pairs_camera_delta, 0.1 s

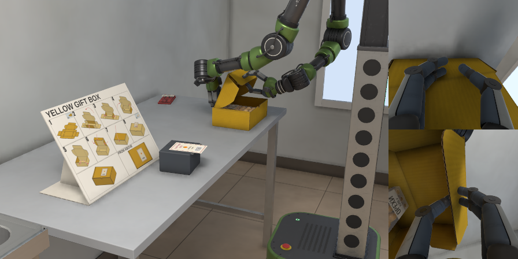R 226 -218 2064, -91 -31 26, 20 -91 -37, 1, tips 0 -2 144, 12 16 146, -12 17 145. L 108 -126 2147, 23 76 61, 30 -65 70, 21, tips 0 19 145, 12 -18 146, -12 -20 147. Base. Camera 632, 0 -95 -31

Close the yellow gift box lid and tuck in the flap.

R: position x=+3 y=-3 z=-2 rotation rx=-1.0 ry=+3.0 rz=-1.2 grip=-1 thumb thumb_x=+0 thumb_y=+7 thumb_z=-4 index index_x=+0 index_y=-8 index_z=-3 middle middle_x=+0 middle_y=-7 middle_z=-2 | L: position x=+3 y=+2 z=+0 rotation rx=+0.0 ry=-0.4 rz=-0.6 grip=-2 thumb thumb_x=+0 thumb_y=+0 thumb_z=+0 index index_x=+0 index_y=+0 index_z=+0 middle middle_x=+0 middle_y=+6 middle_z=-1 | base forward=+0 left=+0 turn_left=+0.0
